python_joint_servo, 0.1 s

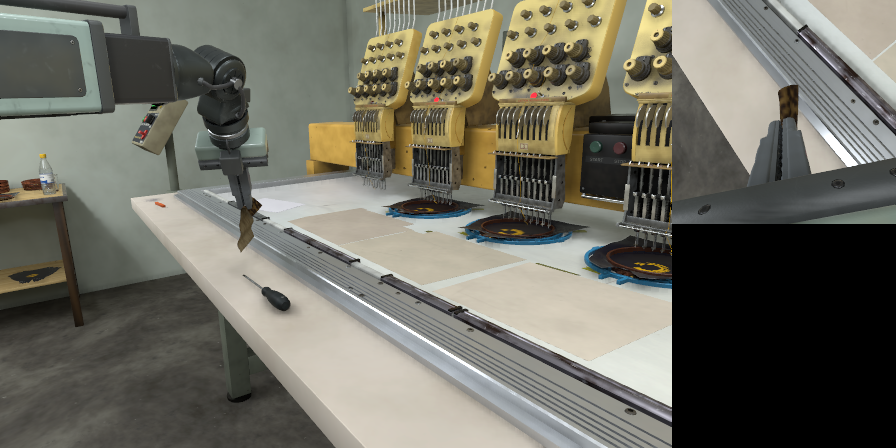R joints 19 72 22 -64 -43, 744 -152 131, 53 17 -83, 32 -95 1, 2. Torso joints 694. Camera -62 -564 295, 93 28 -24, 27 -96 -5
arm.servo_j([0.336, 0.072, 0.382, -1.113, -0.759])
arm.gripper.move(0.002)
torso.move(0.694)

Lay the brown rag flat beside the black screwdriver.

arm.servo_j([0.289, 0.066, 0.445, -1.163, -0.877])
arm.gripper.move(0.001)
